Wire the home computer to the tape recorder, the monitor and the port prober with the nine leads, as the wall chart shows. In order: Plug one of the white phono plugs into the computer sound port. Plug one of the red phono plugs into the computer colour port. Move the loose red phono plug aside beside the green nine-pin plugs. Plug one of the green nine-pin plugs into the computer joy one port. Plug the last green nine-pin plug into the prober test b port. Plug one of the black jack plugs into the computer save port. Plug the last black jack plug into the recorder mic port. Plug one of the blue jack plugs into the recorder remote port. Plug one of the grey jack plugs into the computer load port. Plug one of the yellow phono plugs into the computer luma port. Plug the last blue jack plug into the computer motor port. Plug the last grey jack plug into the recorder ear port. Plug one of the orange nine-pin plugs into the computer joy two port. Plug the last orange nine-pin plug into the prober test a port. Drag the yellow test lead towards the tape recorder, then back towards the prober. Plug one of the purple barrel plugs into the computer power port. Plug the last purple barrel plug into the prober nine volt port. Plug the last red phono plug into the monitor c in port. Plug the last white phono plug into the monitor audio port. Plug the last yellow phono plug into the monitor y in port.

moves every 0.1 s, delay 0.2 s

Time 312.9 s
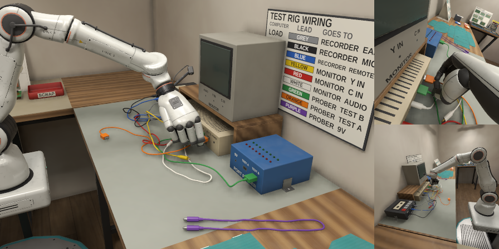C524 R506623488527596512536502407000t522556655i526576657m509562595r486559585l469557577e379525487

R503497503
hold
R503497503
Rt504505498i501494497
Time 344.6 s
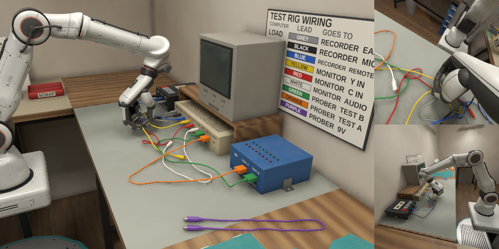C524 R455621519520598494410515460000t525558654i527573657m509563590r486559581l469559573e379526496

R468497504499499503500
R469499507499499503500
R470500509499498503500
R471501511499497503500
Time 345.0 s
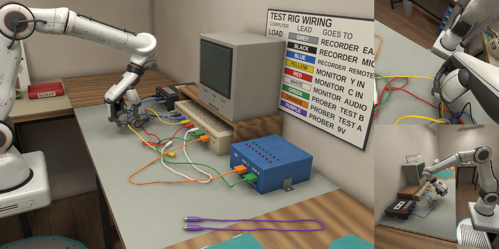C524 R443620520517598493409513460000t525558654i527573657m509564589r485561580l469560572e373523494

R471501514499496503500
R472502517499496503500
R476502517499496503500
R481502515499496502500
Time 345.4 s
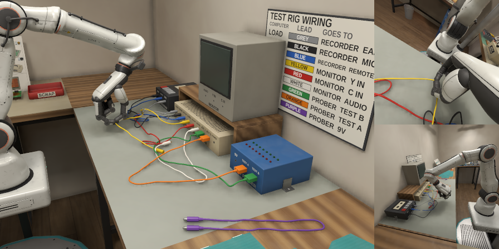C524 R429620526514599492411509455000t525557655i527573657m509564589r485561580l469560572e366522494

R485502513500497501500
R488501510
R492500505501499501500
hold
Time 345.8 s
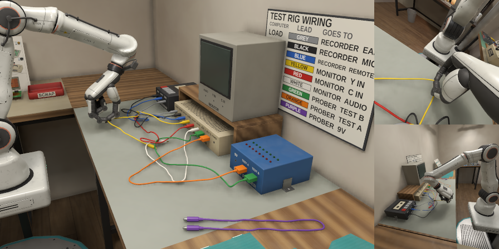C524 R421622532513599491413507450000t525557655i527573657m509564589r485561580l469560572e365522496

hold
hold
hold
hold
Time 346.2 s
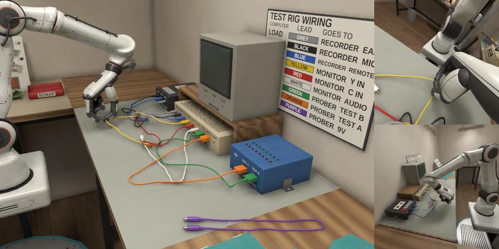C524 R420622533512599491414506450000t525557655i527573657m509564589r485561580l469560572e365522496

R499500500
R497501504
R494503509499500501500
R490506513
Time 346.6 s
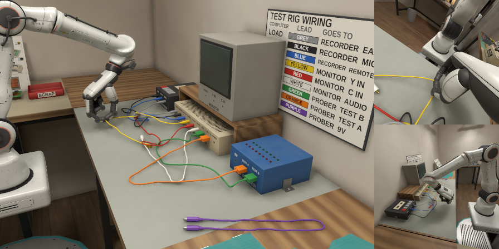C524 R420622534512599492414506450000t525557655i527573657m509564589r485561580l469560572e365522497

R489508517499500501500t503526484
R489509520500500502500
R490509521500500502500
R491509520
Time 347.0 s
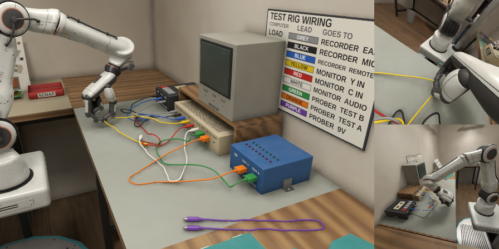C524 R416625540510599489414503450000t525557655i527573657m509564589r485561580l469560572e367523501

R493508519500500501500
R495506516
R497504511
R498502506
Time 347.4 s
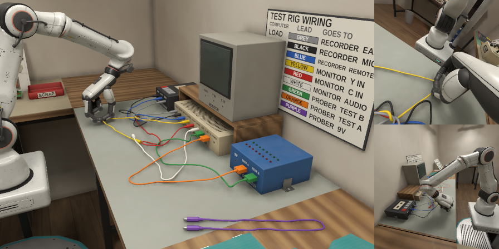C524 R413628548508599488414501450000t525557655i527573657m509564589r485561580l469560572e370525506

hold
hold
hold
hold
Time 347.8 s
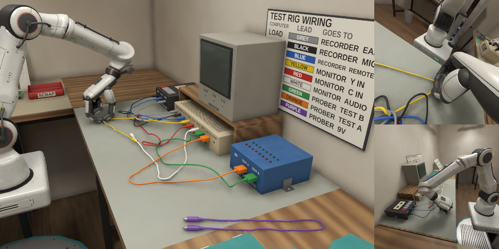C524 R412630551508599488413501450000t525557655i527573657m509564589r485561580l469560572e371526508

hold
hold
Rt502521489i504481488m500499502r500500501l501499501
Rt498501505i499502504m500498507r500500504l502497504
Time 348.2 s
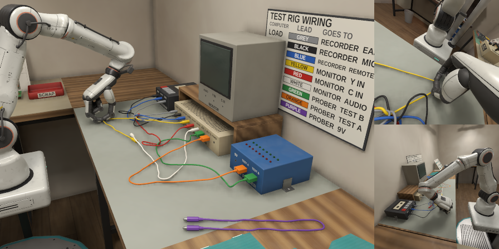C524 R412630551508599489413501450000t525557655i527573657m509564589r485561580l469560572e370526508

Rt495476515i496524511m499498512r500497510l501497507
Rt494467514i495533512m499499512r500497511l501498511
Rt495461512i496538511l500499508
Rt495462507i496534508r500499504
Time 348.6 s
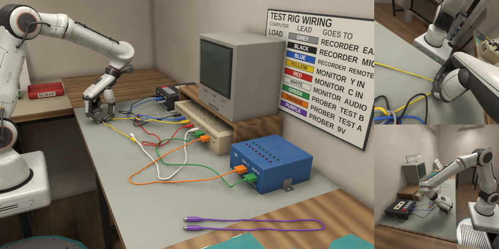C524 R412629551508599489413501450000t525554662i525584664m509562599r486558587l470556578e370526507

Rt496468503i497532506m500500502
Rt495477500i497532504r500500501
Rt495485499i497533504
Rt498494498i497534503
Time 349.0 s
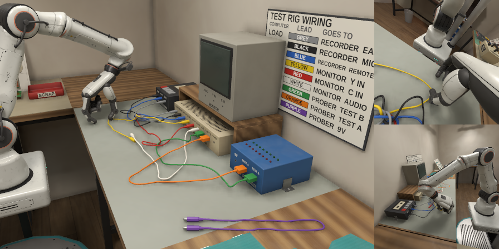C524 R412627552508599489414502450037t521522669i523600670m509562605r486557593l469556584e370526507

R498511497500500500500t496496498i496534503
Rt495497498i496535502
Rt501506502i496535502
Rt506510504i496536502
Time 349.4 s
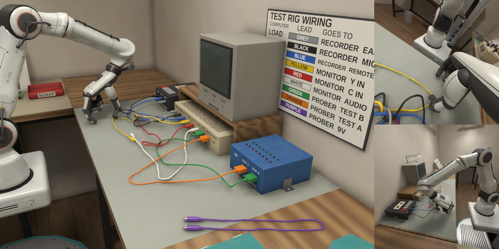C524 R413627552507599489414500450048t516513667i523602671m509562605r486557594l469556584e371526508

Rt507509505i496536502
Rt508510502
Rt507512500
R496513495t507512498i497523500
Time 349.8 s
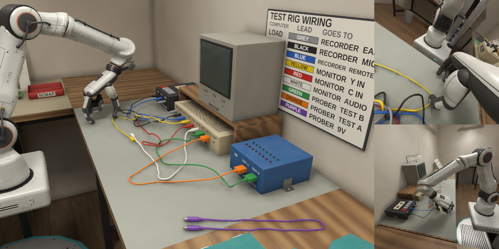C524 R413626552508599490414501449050t517517672i521615673m509562605r486557594l469556585e370526507

R497511495t503508498i498522500
R497510495t504503498i498522500
R497508496t500498502i500506499
R497507496t498500502i501492497m500500498r500500498l501500498
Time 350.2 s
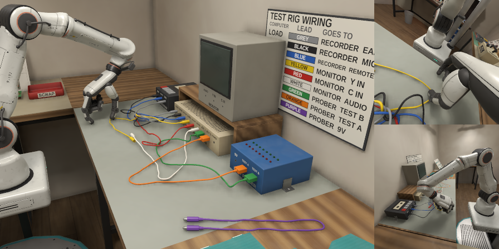C524 R413626552506599488414499450037t524529670i520614673m509562605r486557594l469556585e371527508

R499505497t497502502i502486496m500500495r500500496l501501496
R500504497t497501501i501487497r500500496
R500503498t496494500i499503503m500500503r500500503l500500502
R500502498t496493500i499507504r500500503l500500503
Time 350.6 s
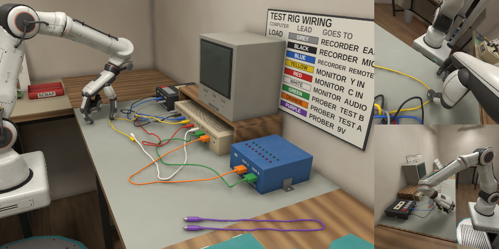C524 R412626551509599489414502450034t524528672i522605669m509562601r486557590l470556582e369526506

Rt496493500r500500503l500500502
Rl501499501
R501499499t497497500
R501495499i500503501
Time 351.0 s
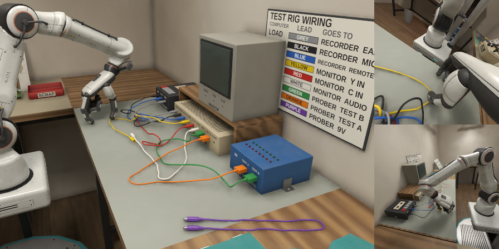C524 R412626551508599489413502450040t522524671i521608672m509562605r486557593l469556584e369526506

R501490499t499500500
R501486499t501502500
R500485499t502502501i500499500
R500487499
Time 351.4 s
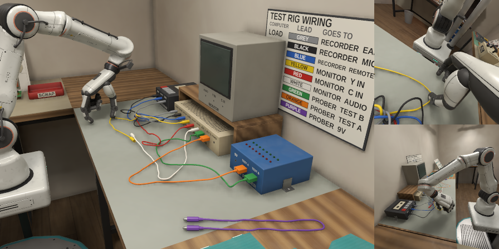C524 R412623551508599489414501450044t519521671i521611673m509562606r486557594l470555585e369525506

R500491499t501500500
R500496499
hold
hold
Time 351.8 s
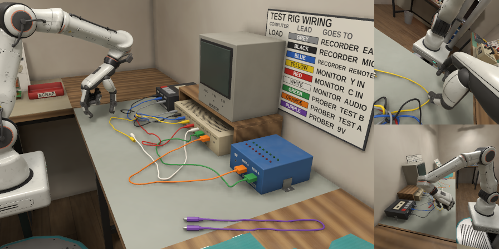C524 R412618551508599489414501450042t521523672i521610673m509562606r486557594l470555585e368525505

hold
hold
R501492499t500502497i500497494
R504485498t501507489i502491484
R517483496500501500500t502512484i502489485
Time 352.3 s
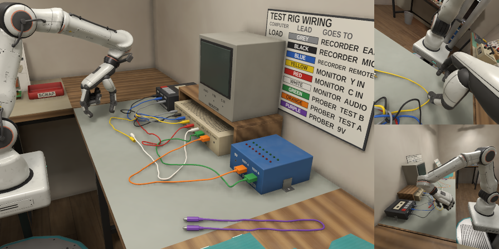C524 R412618551508599489414501450041t521523672i521610673m509562606r486557594l470555585e368525505

R531487493t502510488i502490492
R541494492499502501500t502508494i502491498
R545500491499503501500t501506498i502489500
R548505490499503500500i501490500
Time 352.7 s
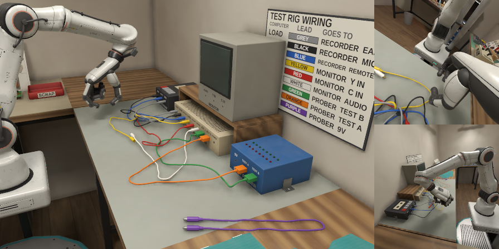C524 R421612550507599489413501451021t524536656i524596657m509562606r486557594l470555585e374527506

R547507490t500504500i500495500
R542511490500502499500t500508500i500497500
R535513490t500500499i500496498m500500499
R524515491500501499500t501509495i502486493m500500497r500501497l500501497
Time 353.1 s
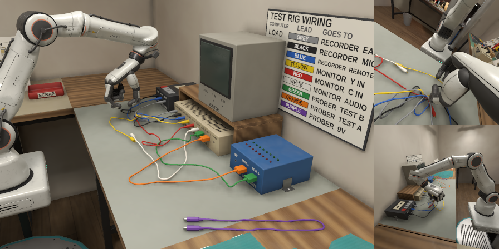C524 R441614546505599488411499454010t524542655i525586657m509562605r486557594l470555585e386534511

R514516492t500502500i500499500m500500501r500500501l500501500
R507514493t500503502r500500501l500500501
R503511495t500502501i500499501m500501501r500500501l500500501
Rt500501501i500502501m500501500
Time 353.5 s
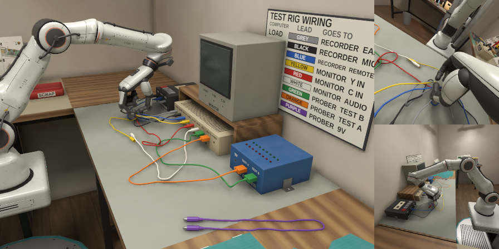C524 R450621543504599488410499456001t525549653i526580655m509561605r486557593l470556584e392538511

Rl501500500
Ri499504501
hold
hold
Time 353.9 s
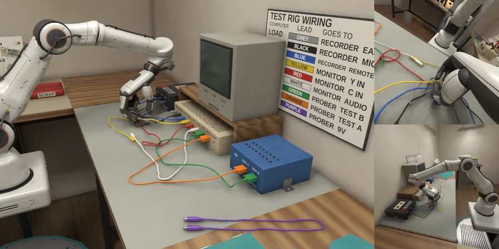C524 R451623542505599488410499456002t525549654i526583656m509562605r486557594l470556584e392538511

R500496494
R501493488
R504492481
R507493477500501500500
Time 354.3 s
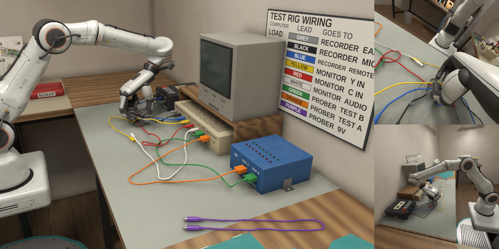C524 R451622540505599488410499456003t525549655i525584656m509562605r486557594l470556584e392538511

R510497475500502500500
R511502476499502501500
R512508478498501502500
R511514483498500503500
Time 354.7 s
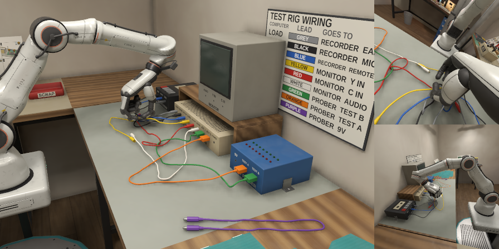C524 R455621530505599488409499458003t525549655i525584656m509562605r486557594l470556584e392536506

R509516488498500503500
R506515494499500502500
R503513497
R501509498
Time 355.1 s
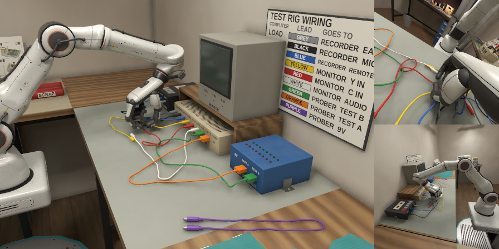C524 R459626525500599486409494458003t524549655i525584656m509562605r486557594l470556584e397539506

R500504499
R500500499
hold
hold
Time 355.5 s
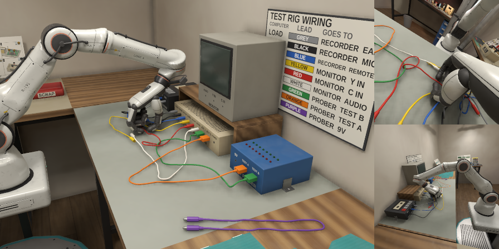C524 R460630524500599486410494458003t524549655i525584656m509562605r486557594l470556584e399541506

Rt500506500i501495500
hold
Rt500505500i500495500
Rt500504500i500495500
Ri500495500
Rt500504500i501495500
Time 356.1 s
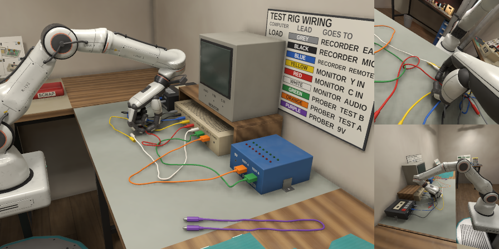C524 R460630524500599486410494458000t525555655i526579657m509562605r486557594l470556584e399541506

Rt500505499i501494499
Rt500506499i501494498
Rt501506496i501494496
Rt502515491i503485491m500500496r500500497l500500497
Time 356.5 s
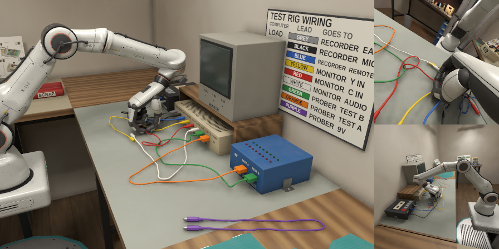C524 R460630524500599486410494458000t524557656i526576658m509562605r486557594l470556584e399541506

Rt504524485i505477484r500500496
Rt504526484i506476483m500500495r500500496l501501496
Ri505477484m500500495r500500496l501501496
Rr500500496
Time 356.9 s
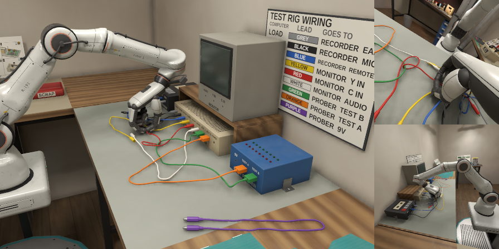C524 R460630524500599486410494458000t525559655i527573656m509562602r486557591l470556582e399541506

R499497498m500500496r500501496l500501497
R499493495500499500500m500500496r500501496l500501497
R499489491500498499500m500500496r500501496l500501497
R499486486501496498500i505476483m500500496r499501496l500501497
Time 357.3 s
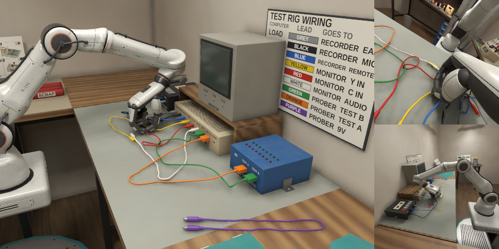C524 R460629524500599486410494458000t525559654i527574657m509562596r486558585l470557577e398540506

R500486482502495498500m500501496l500501497
R502487479502496497500r499502498l500501498
R503491477501496498500m500501498
R504492476500496498500r500502499
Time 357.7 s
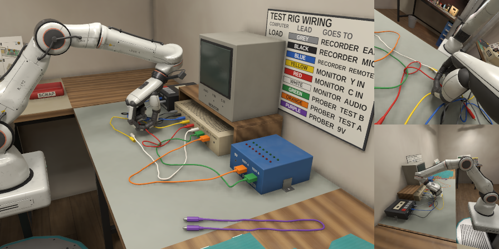C524 R460624518504599488412498452000t525559654i527574657m509563590r486559581l469559573e393535502

R505494476500497498500r500502499
R505495476500497499500
R505496478500497499500
R505497480500497499500
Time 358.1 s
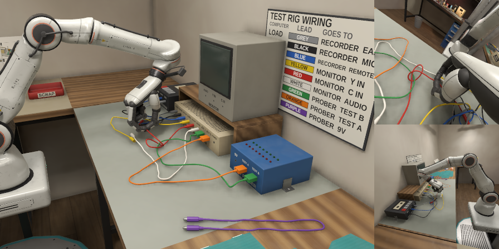C524 R462621508508599490415501448000t525558655i527574657m509564589r486561580l469559572e390532497

R504498483500498499500
R503498486500499499500
R502498491
hold
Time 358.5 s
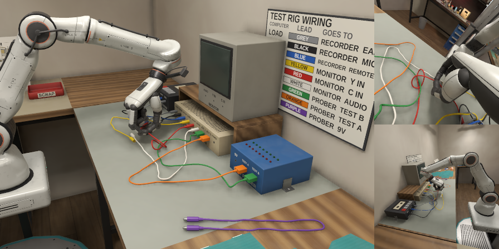C524 R465620500509599491417503444000t525558655i527574657m509564589r486561580l469559572e389531494

hold
hold
R499499499
hold
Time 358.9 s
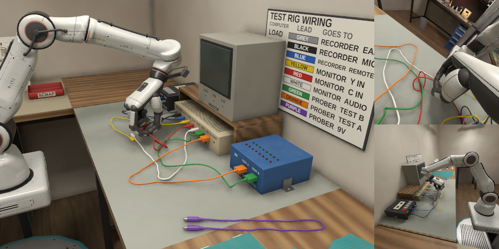C524 R465620498510599491417503444000t525558655i527574657m509564589r486561580l469559572e389531494

R501499496500499500500
R503500492
R505500487500499500500
R507500482500498500500
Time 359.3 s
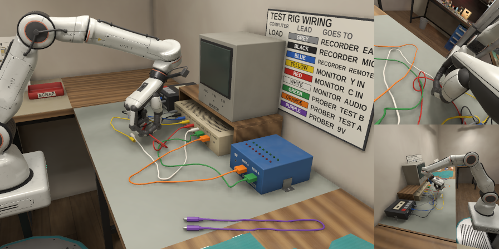C524 R466620497510599491418503444000t525558655i527574657m509564589r486561580l469559572e389531494

R509501478
R509502477500498499500
R510502477500498499500
R510501477500498500500
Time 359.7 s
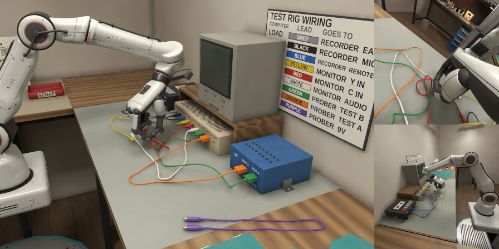C524 R469620491510599491419503442000t525558655i527574657m509564589r486561580l469559572e390531492

R510502480500498500500
R509503482500498500500
R507502486
R505501489499499499500
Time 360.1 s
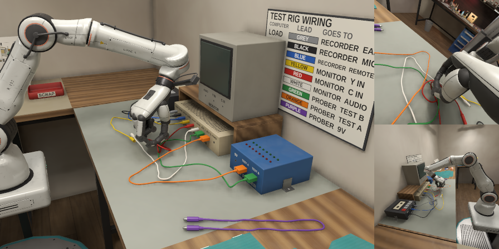C524 R474622480510599492421503439000t525558655i527574657m509564589r486561580l469559572e393532489

R503500493
hold
R499499499
hold
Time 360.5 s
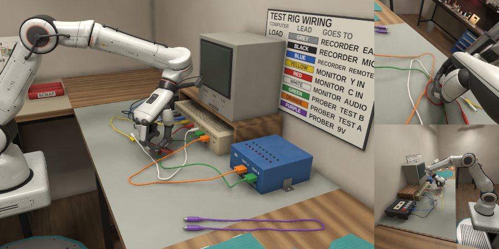C524 R476623476510599492421503438000t525558655i527574657m509564589r486561580l469559572e394533488

hold
Rt503521490i504481489m500500502r500499501l501500501
Rt498500505i499502504m500499507r500497504l501498505
Rt496476515i496526513m499498513r500497511l501497509
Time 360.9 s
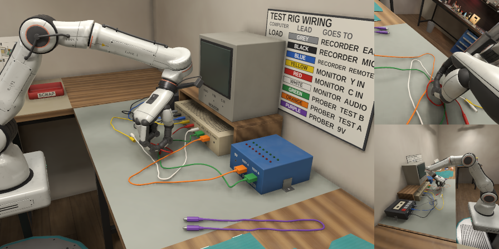C524 R476623476510599492421503438000t525558655i527574657m509564589r486561580l469559572e394533488

Rt494466514i495535513m499499508r500498507l501497509
Rt497470509i496530509m500500503
Rt497486502i499512502m500500505r500500503
R499498500t500497500i500502500l500500502
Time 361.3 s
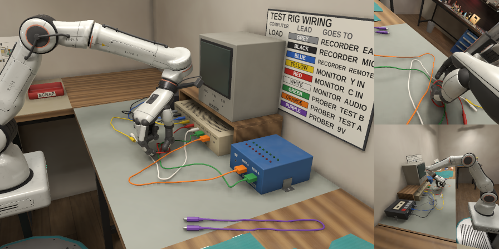C524 R476623476511599492421503438031t520531671i522604672m509562600r486558589l470556582e394533488

R499497500t500501499r500500503
R499496500t500500499r500500503
Rt499499500
R499497500t502498501
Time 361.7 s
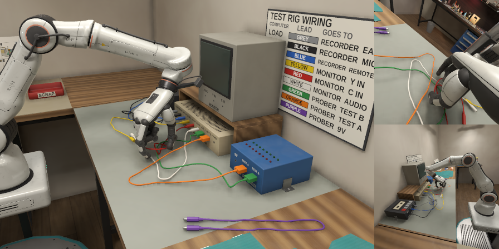C524 R476622476511599492421503438040t519525672i521610673m509562605r486558592l469555584e394533488

R499496499
R499496499
R499496500
R500496500
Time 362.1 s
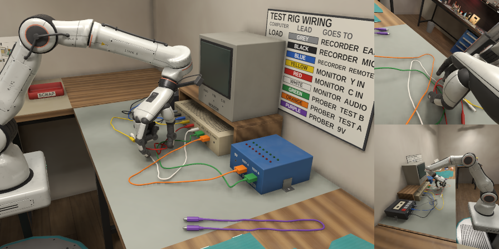C524 R476621476511599492421503438042t521523672i521610673m509562605r486558594l469556584e393532488

R500496500
R499498499
hold
R499496499
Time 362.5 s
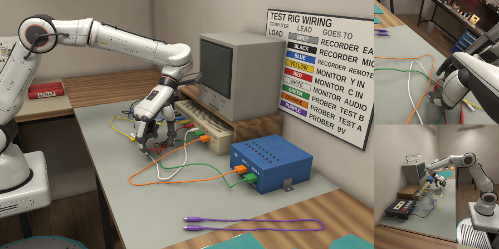C524 R476620476511599492421503438042t521523672i521610673m509562605r486558594l469556584e393532488

R499492500
R499487500
R499483500
R499482500
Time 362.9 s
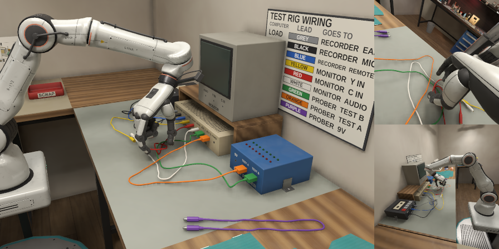C524 R476617476511599492421503438042t521523672i521610673m509562605r486558594l469556584e393532488

R499484499
R499489499
hold
hold
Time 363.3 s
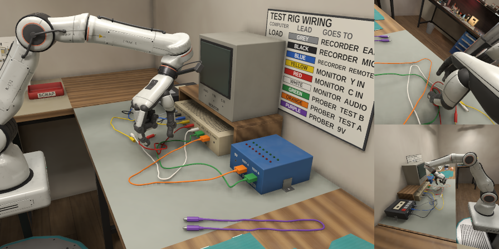C524 R476610476511599492421503438042t521523672i521610673m509562605r486558594l469556584e392531488

hold
hold
R499499499503497502500t500502497i500496494
R500498497507493504500t501507489i502491484
R501498494512488506500t502511484i502489486
